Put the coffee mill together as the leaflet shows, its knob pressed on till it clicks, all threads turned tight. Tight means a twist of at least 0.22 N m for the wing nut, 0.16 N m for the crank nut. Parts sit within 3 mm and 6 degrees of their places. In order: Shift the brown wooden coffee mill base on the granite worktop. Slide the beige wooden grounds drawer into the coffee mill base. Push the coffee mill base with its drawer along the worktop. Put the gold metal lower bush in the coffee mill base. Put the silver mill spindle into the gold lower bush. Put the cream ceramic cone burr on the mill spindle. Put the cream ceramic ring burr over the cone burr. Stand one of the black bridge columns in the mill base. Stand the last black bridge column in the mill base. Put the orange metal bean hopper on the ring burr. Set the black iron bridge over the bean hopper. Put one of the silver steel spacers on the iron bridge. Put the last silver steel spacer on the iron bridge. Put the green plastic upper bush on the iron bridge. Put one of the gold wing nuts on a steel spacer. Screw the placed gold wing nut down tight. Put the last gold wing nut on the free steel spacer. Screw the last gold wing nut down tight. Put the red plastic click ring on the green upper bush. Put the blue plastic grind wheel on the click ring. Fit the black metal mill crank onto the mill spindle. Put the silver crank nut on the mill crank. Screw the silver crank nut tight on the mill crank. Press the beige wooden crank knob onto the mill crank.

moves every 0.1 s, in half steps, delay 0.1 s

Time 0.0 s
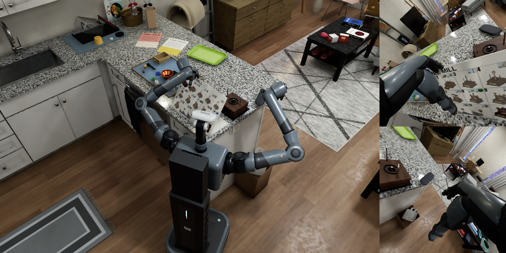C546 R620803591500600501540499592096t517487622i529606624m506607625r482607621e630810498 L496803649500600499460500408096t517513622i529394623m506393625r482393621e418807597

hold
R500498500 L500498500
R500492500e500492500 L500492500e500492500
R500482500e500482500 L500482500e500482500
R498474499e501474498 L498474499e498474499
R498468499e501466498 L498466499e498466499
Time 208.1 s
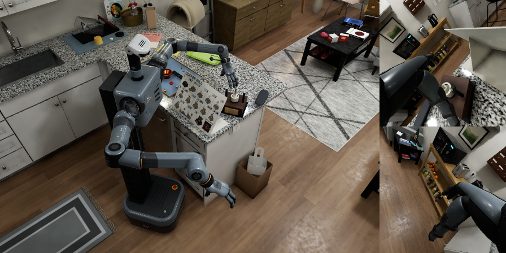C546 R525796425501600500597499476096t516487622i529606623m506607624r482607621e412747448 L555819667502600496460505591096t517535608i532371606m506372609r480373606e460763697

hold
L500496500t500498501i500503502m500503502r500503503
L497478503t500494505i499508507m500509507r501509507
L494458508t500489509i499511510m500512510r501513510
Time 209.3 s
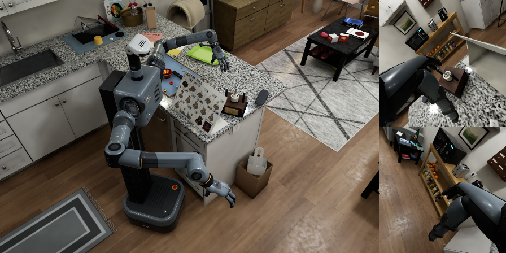C546 R525795425501600500597499476096t516487622i529606623m506607624r482607621e412747448 L539803692503600496444505583096t517523617i530384617m506383618r481383615e443766699

L434520578500484503500t500499501i500503502m500502501e450516495
L433524577500486503500t500499500i500501500m500501500e449514493
L431526573503486503500t500500499m500499500e452520489
L431528570502486501500t500500499i500499499m500499500e459538484
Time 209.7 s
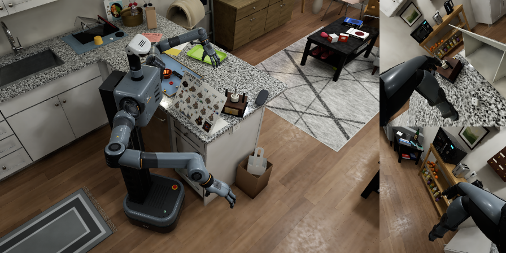C546 R525796425501600500597499476096t516487622i529606623m506607624r482607621e412747448 L524807709503600497435504576096t517522617i530385618m506384619r481383615e431770698

L428532567502486501500e464540484
L427534565502486501500i500499500e463524485
L425536561500486503500e463514485
L424536559500486503500e471528482
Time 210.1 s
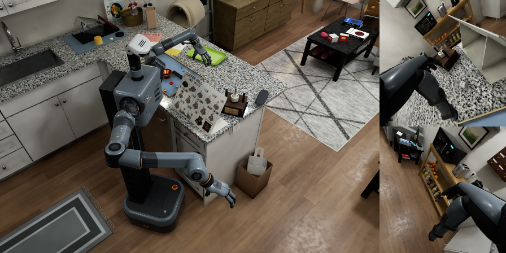C546 R525795425501600500597499476096t516487622i529606623m506607624r482607621e412747448 L508814724502600498427503568096t517522617i530384617m506383619r481383615e421777695

L424538556502486501500e474530481
L423540554502486501500e473520483
L423542551502488501500e473510486
L421542547502488501500
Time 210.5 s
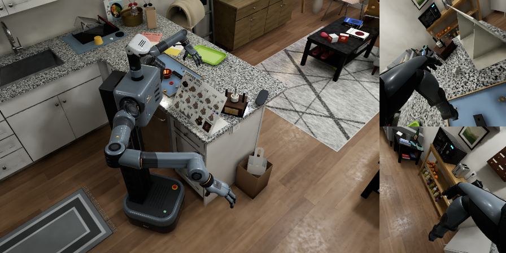C546 R525795425501600500597499476096t516487622i529606623m506607624r482607621e412747448 L491823737502600499420502560096t517522617i530384618m506383619r481383615e415783691

L419544546500486503500
L418544544500486503500
L418546541502486501500
L419546540502486501500
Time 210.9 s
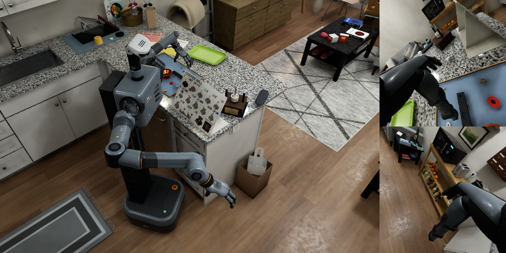C546 R525795425501600500597499476096t516487622i529606623m506607624r482607621e412747448 L473832747501600499414501551096t517522617i530384618m506383619r481383615e410784688

L419546537502486501500
L418548534502486501500
L419550530502484501500
L425550526502484501500
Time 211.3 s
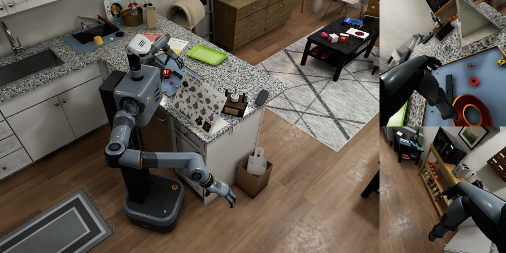C546 R525795425501600500597499476096t516487622i529606623m506607624r482607621e412747448 L454843755501600500409501542096t517522617i530384618m506383619r481383615e407786686

L437546521500488503500
L451538517500490503500
L467530512502492501500
L482522506
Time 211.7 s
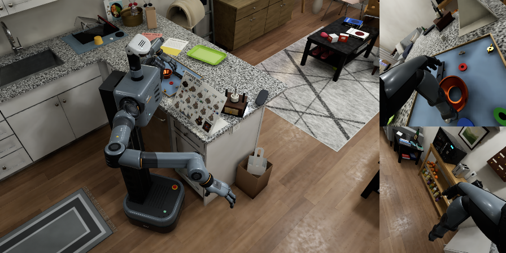C546 R525795425501600500597499476096t516487622i529606623m506607624r482607621e412747448 L441853760500600500405500533096t517522617i530384618m506383619r481383615e409787686

L493510502
hold
hold
hold
hold
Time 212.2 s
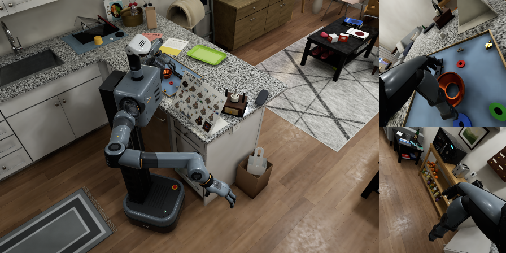C546 R525796425501600500597499476096t516487622i529606623m506607624r482607621e412747448 L440855760499600501405499532096t517522617i530384618m506383619r481383615e410787686

L502502501
hold
hold
hold
L500508500
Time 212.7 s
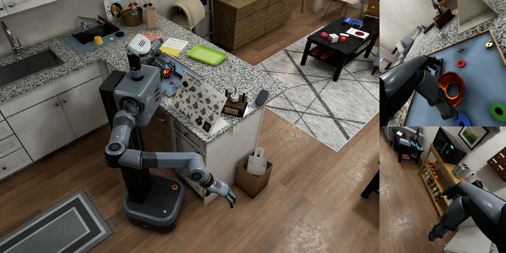C546 R525795425501600500597499476096t516487622i529606623m506607624r482607621e412747448 L440855760499600501405499532096t517522617i530384618m506383619r481383615e410787686

L500516500
L500524500
L500528500
L500528500
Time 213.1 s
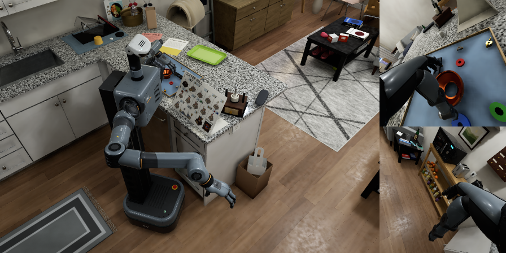C546 R525795425501600500597499476096t516487622i529606623m506607624r482607621e412747448 L440858760500600501405499532096t517522617i530384618m506383619r481383615e412788687

L500526500
L500518500
L500510500
hold
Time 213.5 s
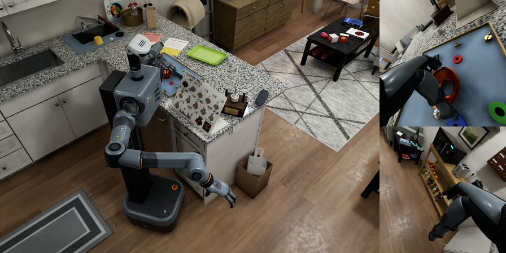C546 R525795425501600500597499476096t516487622i529606623m506607624r482607621e412747448 L440864760499600501405499532096t517522617i530384618m506383619r481383615e416789688

hold
Lt500497502i500503502m500504502r500502502
Lt500495503i499505503m500506503r500504503
Li499506503r501505503
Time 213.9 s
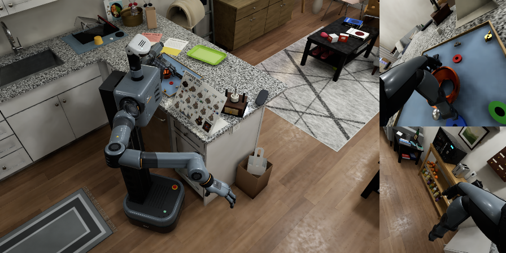C546 R525795425501600500597499476096t516487622i529606623m506607624r482607621e412747448 L440864760499600501405499532096t517521618i530385619m506385620r481384616e416789688

Lt500499501i499506504m500505503r501506503
Lt500504498m500504503r501506503
Lt500507497i499505503m500504503
Lt500506497i499506502m500505501r500504501
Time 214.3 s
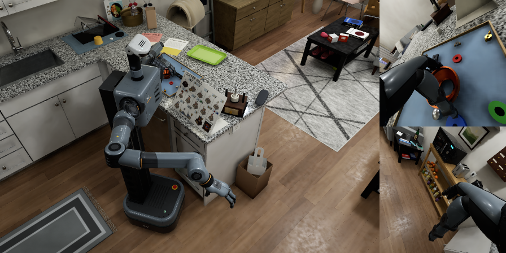C546 R525795425501600500597499476096t516487622i529606623m506607624r482607621e412747448 L440864760499600501405499532096t517520618i529392622m506391624r482391620e416789688

Li499505502m500506500r500504501
Li500499500m500505500r500505500
Lm500505500r501506500
Lm500505500
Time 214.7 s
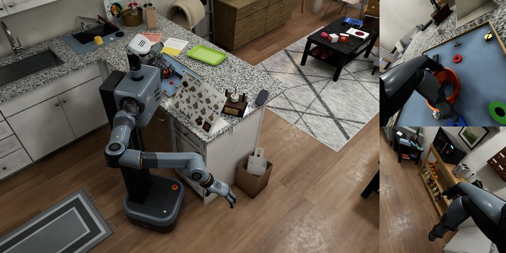C546 R525796425501600500597499476096t516487622i529606623m506607624r482607621e412747448 L440864760499600501405499532096t517525616i529397624m506397625r482397621e416789688

Lm500505500r500505500
Lm500505500r501506500
Lm500505500r501506500
Lm500505500r501506500
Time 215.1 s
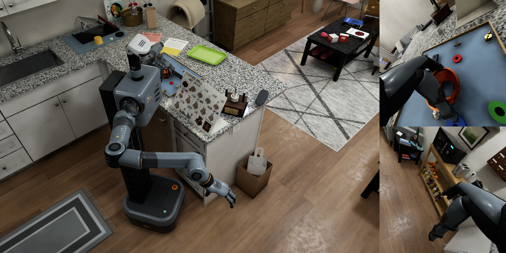C546 R525795425501600500597499476096t516487622i529606623m506607624r482607621e412747448 L440864760499600501405499532096t517525616i529396624m506404624r483404621e416789688

Lm500505500r501506500
Lm500505500r501506500
Lm500505500r500505500
Lm500505500r500505500
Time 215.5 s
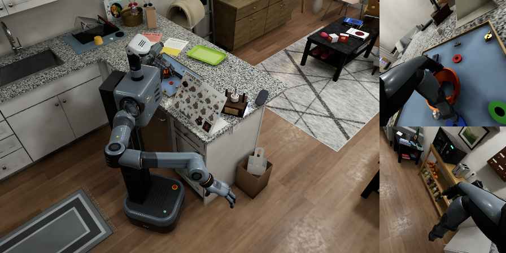C546 R525795425501600500597499476096t516487622i529606623m506607624r482607621e412747448 L440864760499600501405499532096t517525616i529396624m506410624r484412621e416789688

Lt500497501i500502500m500501500r500496500
Lt500491504i500505502m500501500
Lt500485506i499508503m500503500
Lt500484506i500508502m500505500
Li500509502m500507499
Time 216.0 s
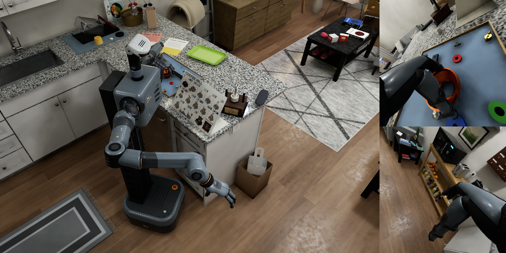C546 R525795425501600500597499476096t516487622i529606623m506607624r482607621e412747448 L440864760499600501405499532096t517519619i528400625m506411625r483409621e416789688

L502500501t499484503i499514502m500513498r500504500
L502500501t499485503i499515502
L503498500i499514502
L501496498
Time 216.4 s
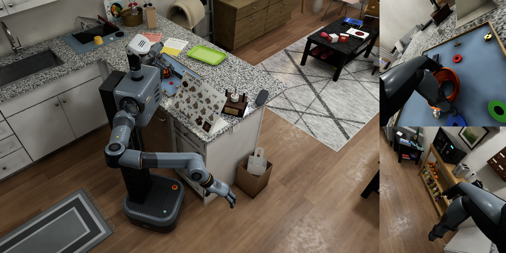C546 R525796425501600500597499476096t516487622i529606623m506607624r482607621e412747448 L440864761499600501405499532096t517517620i529398625m506410625r484411621e416789688

L500494500
L500492500
L498492499t498487502i499514502r500504500
hold
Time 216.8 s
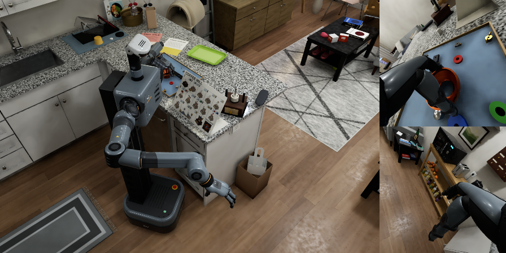C546 R525795425501600500597499476096t516487622i529606623m506607624r482607621e412747448 L440863760499600501405499532096t517516620i529398625m506410625r484412621e415789688

L500498500
Lt498489502i499514502m500513499r500501500
hold
L500496500
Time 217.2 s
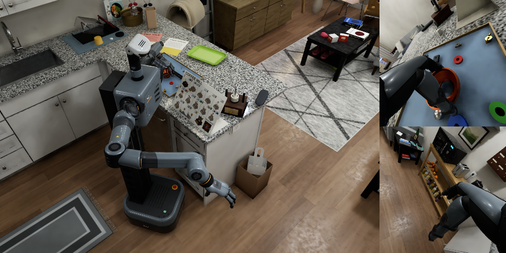C546 R525795425501600500597499476096t516487622i529606623m506607624r482607621e412747448 L440862760499600501405499532095t517516620i529399625m506411625r484413621e415789688

L500482500
L503466497
L517454485500504500500e460492486
L537450471500508500500e455494479
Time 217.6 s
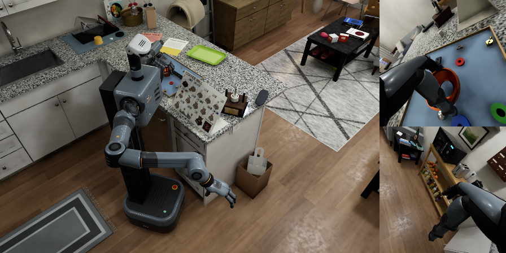C546 R525795425501600500597499476096t516487622i529606623m506607624r482607621e412747448 L441858760499600501405499532095t517516620i529399625m506411625r484413621e412789687

L558452454500512500500
L572454443498516499500t498490502i499514502
L580458439498516499500e485516480
L580460439498516499500e498526483
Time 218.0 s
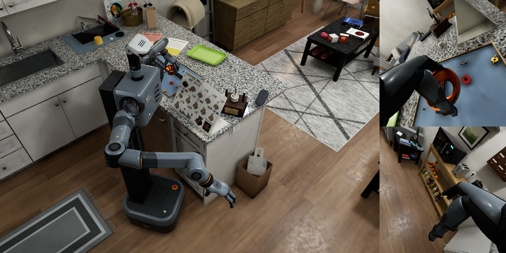C546 R525795425501600500597499476096t516487622i529606623m506607624r482607621e412747448 L454847749500600501409499542095t516517620i529399625m506411625r484413621e403789682

L580460439498516499500
L582462440500514500500
L580464439500514500500
L582466437498514499500
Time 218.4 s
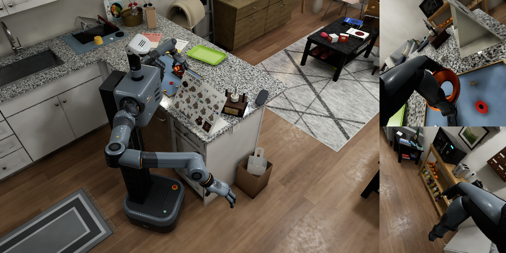C546 R525795425501600500597499476096t516487622i529606623m506607624r482607621e412747448 L473839735499600501415499552095t516517620i528400625m506411625r484413621e403792679

L582466437498514499500
L583466439498514499500
L582466437498514499500
L582466437500514500500
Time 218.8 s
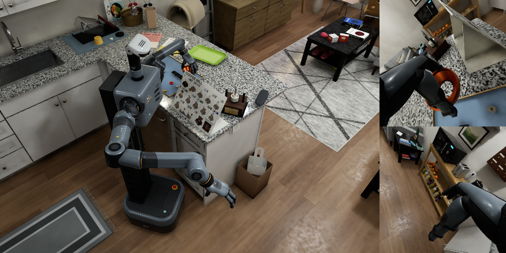C546 R525795425501600500597499476096t516487622i529606623m506607624r482607621e412747448 L491832721500600500421500561095t516517620i528400625m506411625r484413621e407793681

L582468437500512500500t500489503i499514502
L583468436498512499500
L584470437498514499500
L583470439500514500500i499514502m500511499
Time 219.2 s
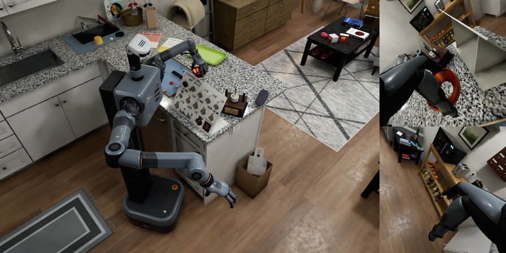C546 R525795425501600500597499476096t516487622i529606623m506607624r482607621e412747448 L509825707499600500427500569091t517516620i528405627m506413625r484413621e416794686

L582472437500514500500t501484503i500505498m500508499r500503500
L582474437500514497500t501480504i500505496m500508499e563486520
L574476444500512497500t500493501i502485496m500503501r500505500
L542486467t500500499i501487498m500503501r500505500
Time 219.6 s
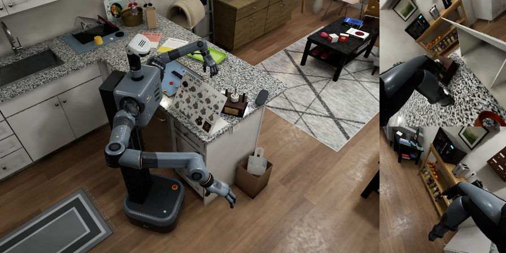C546 R525795425501600500597499476096t516487622i529606623m506607624r482607621e412747448 L527819693499600500435500576054t517494625i527420626m506427623r484416621e430791691

Lt500506498i500495499m500503501r500505500
Lt500500499i500503499m500505500r500505500
Lt500496500i500504500m500505500r500505500
L499500502t500494500i499505500m500505500r500505500
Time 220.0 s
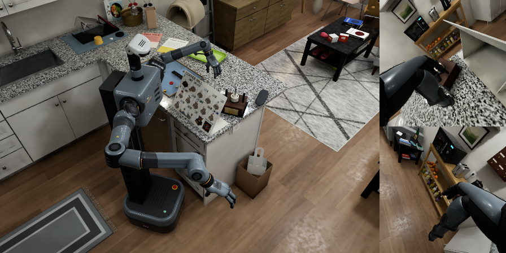C546 R525796425501600500597499476096t516487622i529606623m506607624r482607621e412747448 L531818691500600500436500577059t517497624i527411625m506431625r485422621e435790692

Lt500494500i499506500m500505500r500505500
Lt500495500m500505500r500505500
Lt500495500i500505500m500505500r500505500
Lt500494500i500505500m500505500r500505500
